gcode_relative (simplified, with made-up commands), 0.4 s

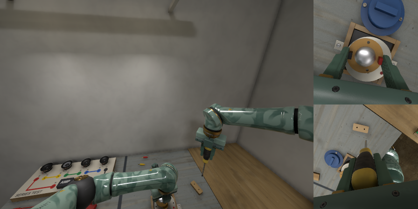R 553 -138 295, 3 -1 -100, -41 -91 0, 29. L 456 58 89, 20 11 -97, 48 -88 0, 58. Base. Camera 135 18 687, 92 18 -35, 20 -98 0

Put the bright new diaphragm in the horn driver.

T1 G91 G1 X0.0 Y0.0 Z0.0 A0.0 B0.0 C0.0 S0.0
T2 G91 G1 X-7.2 Y-13.4 Z-11.9 A0.2 B-0.2 C-5.9 S55.7
